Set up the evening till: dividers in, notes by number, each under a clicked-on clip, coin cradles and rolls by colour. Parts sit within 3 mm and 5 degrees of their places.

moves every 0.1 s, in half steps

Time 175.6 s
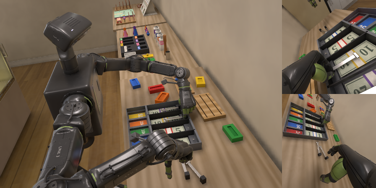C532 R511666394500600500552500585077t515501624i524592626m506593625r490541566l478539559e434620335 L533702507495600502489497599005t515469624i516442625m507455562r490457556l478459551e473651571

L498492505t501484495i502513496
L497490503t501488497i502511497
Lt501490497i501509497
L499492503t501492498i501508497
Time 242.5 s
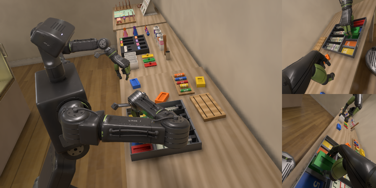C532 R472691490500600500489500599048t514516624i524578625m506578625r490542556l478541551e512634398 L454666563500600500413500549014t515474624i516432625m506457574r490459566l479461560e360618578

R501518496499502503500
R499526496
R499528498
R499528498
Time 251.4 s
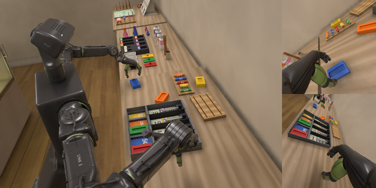C532 R517666405500600501529499596059t515510624i524584625m507584626r490540566l479539559e459622329 L464692616500600500404500472066t515494625i524413626m506413625r490460566l479461560e373627583

L502548499500502500500
L502554499
L501546497
L499532498
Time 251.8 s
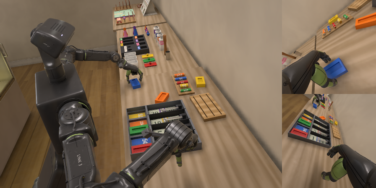C532 R517667405500600501529499596059t515510624i524584625m507584626r490540566l479539559e459622329 L464703616500600500404500473066t515494625i524413626m506413625r490460566l479461560e376630583

L497516499
hold
hold
Lt500496500i500503500m500505500
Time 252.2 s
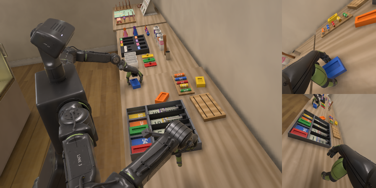C532 R517667405500600501529499596059t515510624i524584625m507584626r490540566l479539559e459622329 L464705616500600500404500473066t515494625i524413626m506413625r490460566l479461560e376631583

hold
Lt500496500i500504500m500505500
Lt500496500i500504500m500505500
Li500504500m500505500
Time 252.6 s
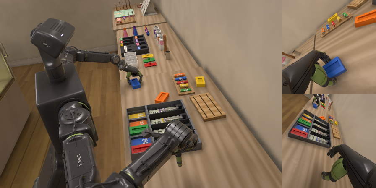C532 R517667405500600501529499596059t515510624i524584625m507584626r490540566l479539559e459622329 L464705616500600500404500473055t515489625i524418626m506419625r490460566l479461560e376631583

Lt500497500i500505500m500505500
Lt500496500i500505500m500502500
Lt500501500i500505500m500500499
Li500501500m500501500
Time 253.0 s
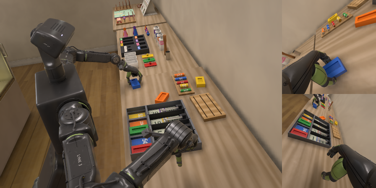C532 R517667405500600501529499596059t515510624i524584625m507584626r490540566l479539559e459622329 L464705616500600500404500473052t515488625i524422626m506421625r490460566l479461560e376631583

Lt501485498i499507499m500509498r500500499l500500499
Lt502467493i498514497m499516496r500500497l501500497
Lt504456486i498521495m499520493
Lt504458487m499520493r500500497
Lt504457486i498523495m500523493r500500497l501500498
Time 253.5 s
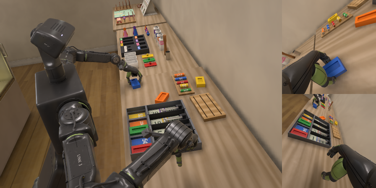C532 R517667405500600501529499596059t515510624i524584625m507584626r490540566l479539559e459622329 L464705616500600500404500473048t515486624i523423625m506423625r490460563l479461557e376631583

Ll500500498
Lr500500497l500500498
Lr500500497l500500498
L499494498
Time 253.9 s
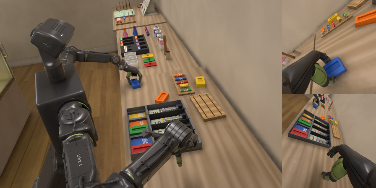C532 R517667405500600501529499596059t515510624i524584625m507584626r490540566l479539559e459622329 L464705616500600500404500473047t515486625i524423626m507423625r491460560l479461554e376631583

L499480498r500499497l500499498
L500462500
L499436498
L499418492500502500500r499499499l500499499
